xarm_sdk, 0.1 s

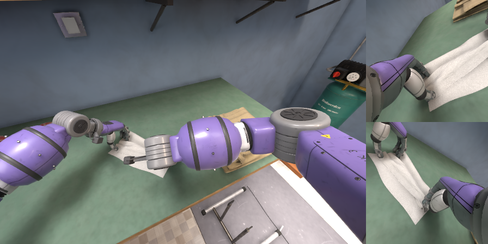R 484 36 24, -2 1 -100, 100 -8 -3, 0, tips 14 49 121, 21 54 126, 3 54 126, -13 48 122. L 600 220 17, 1 -1 -100, -86 50 -2, 46, tips 15 -15 124, 21 -75 125, 4 -78 125, -12 -75 122. Base. Head -5 42. Camera 176 -8 497, 74 -6 -67, -9 -100 0
right.set_servo_cartesian([483.8, 36.4, 24.2, -178.5, -0.7, 85.6])
right.set_gripper_position(0)
right.move_thumb(14.5, 49.4, 120.9)
right.move_index(21.3, 53.6, 125.6)
right.move_middle(3.4, 54.4, 125.9)
right.move_ring(-12.8, 47.9, 121.9)
left.set_servo_cartesian([600.2, 219.7, 16.5, -179.0, -0.2, -120.2])
left.set_gripper_position(408)
left.move_thumb(15.4, -15.2, 124.4)
left.move_index(21.1, -74.7, 125.4)
left.move_middle(3.8, -78.0, 125.0)
left.move_ring(-12.5, -74.7, 121.5)
base.move(0.0, 0.0, 0.0)
head.move(-5.0, 42.1)

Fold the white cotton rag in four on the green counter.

right.set_servo_cartesian([484.0, 36.4, 23.5, -178.5, -0.7, 85.6])
right.move_thumb(18.0, 64.2, 113.5)
right.move_index(19.9, 38.9, 118.9)
right.move_middle(4.6, 45.3, 121.1)
right.move_ring(-12.8, 47.9, 122.0)
left.set_servo_cartesian([599.6, 220.3, 12.4, -178.9, -0.2, -120.2])
left.set_gripper_position(177)
left.move_thumb(16.3, -34.2, 120.9)
left.move_index(21.1, -65.8, 123.4)
left.move_middle(3.8, -72.4, 123.9)
left.move_ring(-12.5, -71.4, 121.5)
base.move(0.2, -0.1, 0.0)
